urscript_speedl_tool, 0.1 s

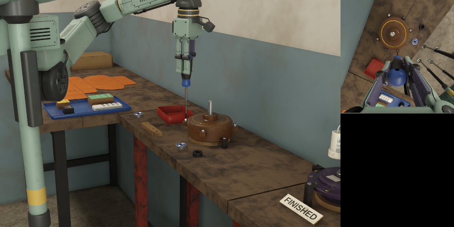R 51 257 1374, -2 100 3, -55 1 -83, 31. Base. Camera 1282, 0 28 96, 100 0 0

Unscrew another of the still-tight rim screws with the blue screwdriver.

speedl(in_tool([-0.001, 0.005, -0.002, 0.07, 0.02, 2.13]), a=5)
rq_move(209)
set_base([0.000, 0.000, 0.00])
